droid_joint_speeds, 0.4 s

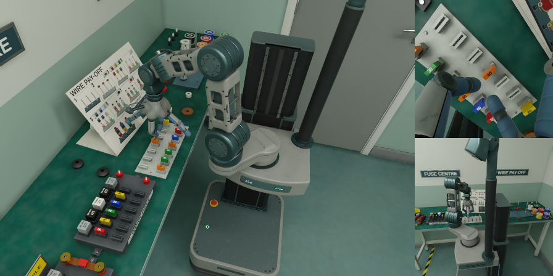R joints 43 68 3 123 0 54 70, 74 -398 93, 0 0 -100, -100 0 0, 20, tips 0 -19 157, 124 0 138, 0 19 157, -124 0 138. Torso joints 522. Base. Camera 839 -46 869, -70 -14 -70, -24 97 5

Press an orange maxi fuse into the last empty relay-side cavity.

[0.01, -0.02, 0.06, -0.01, 0.00, -0.06, 0.01, 0.88, 0.000, 0.000, 0.000, 0.000, 0.000, 0.000, 0.000, 0.000, 0.000, 0.000, 0.000, 0.000, 0.000, 0.000, 0.000, 0.000]
